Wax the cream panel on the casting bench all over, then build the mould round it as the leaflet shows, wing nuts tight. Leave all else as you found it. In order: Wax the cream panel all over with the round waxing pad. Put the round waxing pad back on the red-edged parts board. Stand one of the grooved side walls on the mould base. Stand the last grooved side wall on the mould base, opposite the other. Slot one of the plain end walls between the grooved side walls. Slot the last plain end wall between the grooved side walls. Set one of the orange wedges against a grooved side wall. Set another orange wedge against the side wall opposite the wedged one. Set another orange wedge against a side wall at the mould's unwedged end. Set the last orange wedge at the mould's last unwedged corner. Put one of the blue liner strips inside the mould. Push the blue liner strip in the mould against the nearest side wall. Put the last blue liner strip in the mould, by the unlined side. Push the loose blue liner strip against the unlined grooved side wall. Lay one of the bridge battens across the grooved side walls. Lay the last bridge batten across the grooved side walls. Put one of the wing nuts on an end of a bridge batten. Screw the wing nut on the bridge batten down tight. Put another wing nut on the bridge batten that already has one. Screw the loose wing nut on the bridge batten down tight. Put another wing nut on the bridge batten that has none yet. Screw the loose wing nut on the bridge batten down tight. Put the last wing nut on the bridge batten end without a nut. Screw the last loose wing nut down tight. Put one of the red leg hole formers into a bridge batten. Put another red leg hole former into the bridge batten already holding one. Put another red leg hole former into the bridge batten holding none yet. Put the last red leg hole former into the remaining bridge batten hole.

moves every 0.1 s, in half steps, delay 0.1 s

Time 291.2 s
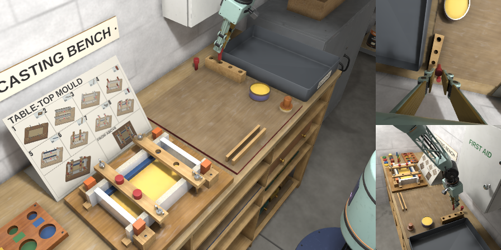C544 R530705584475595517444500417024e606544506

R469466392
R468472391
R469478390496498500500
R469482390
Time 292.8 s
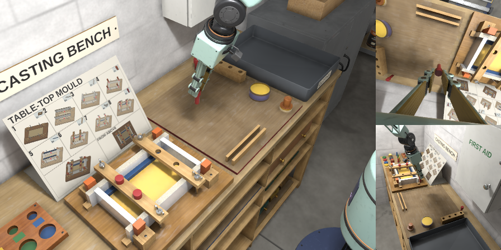C544 R505691494476595518444502417024e604527454

R466500386
R466502386
R466506386
R468506387
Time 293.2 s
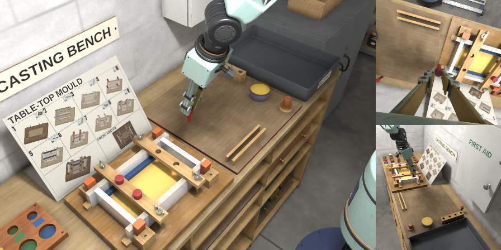C544 R498691471476595518444502417024e602527444

R468508387
R469512390
R470516395
R475520417
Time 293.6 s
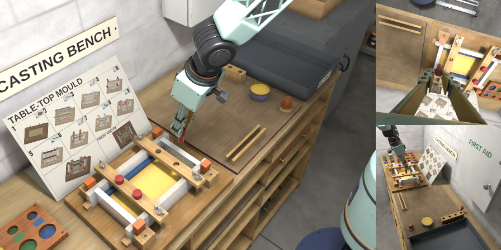C544 R492693448476595518444502417024e597529434

R483526441
R491532470
R496532488
R498526499
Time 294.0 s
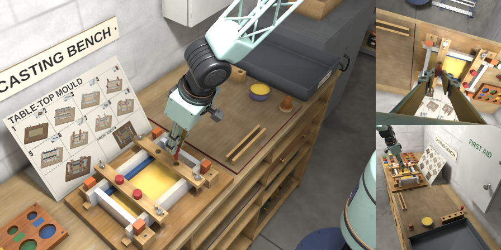C544 R489698438476595517445501417024e591532428

R500518500
hold
R500502500
hold
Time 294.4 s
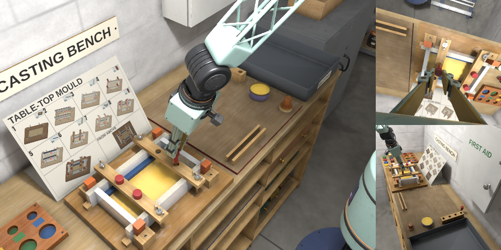C544 R489701438475596516445500417024e589533428

hold
R500506500
R502512501
R502516501
R500518500
R498528499
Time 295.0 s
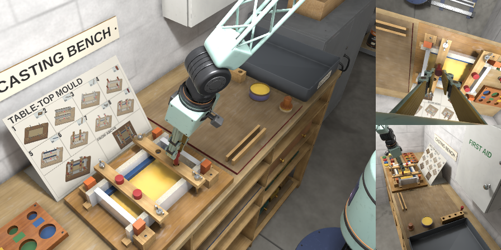C544 R489703438476596516445500417024e588534428

R498538499
R500540500
R502534501
R502526501
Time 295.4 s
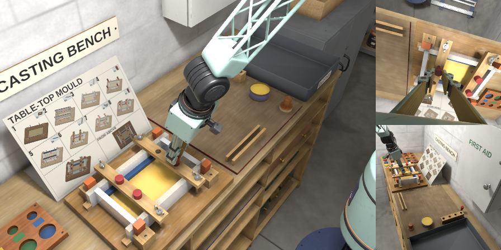C544 R489710438476596516445500417024e583537428

R500520500
hold
R500504500
hold
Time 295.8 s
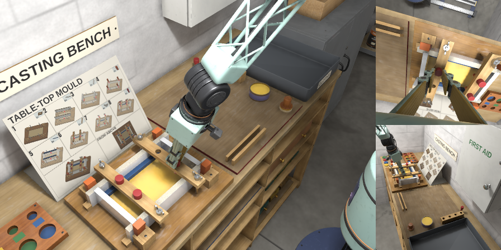C544 R489713438476596516445500417024e580538428

hold
R500504500500500500512
hold
hold
hold
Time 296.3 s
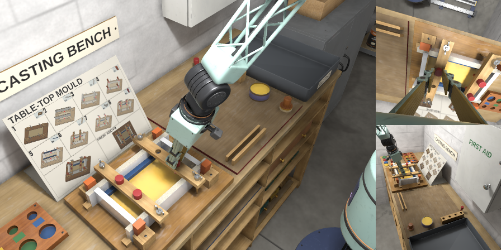C544 R489714438475596516445500417033e580538428

R500492500
R500480500
R505472503
R512470510498500499500
